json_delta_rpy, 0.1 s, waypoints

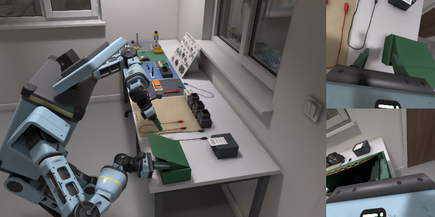R 553 -162 855, 97 15 -21, 13 -99 -10, 2. L 522 97 897, 51 -11 -85, 13 -97 20, 63. Base. Camera 498 -1103 1746, 3 85 -53, 100 -3 1

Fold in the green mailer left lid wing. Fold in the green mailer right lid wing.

{"right": {"position": {"x": -0.7, "y": -0.4, "z": -1.1}, "rotation": {"roll": 0.3, "pitch": 0.0, "yaw": 0.0}, "grip": 0.03}, "left": {"position": {"x": 59.4, "y": -21.7, "z": 0.0}, "rotation": {"roll": -8.1, "pitch": 4.3, "yaw": -17.7}, "grip": 0.98}, "base": {"forward": 0.1, "left": 0.1, "turn_left": 0.0}}
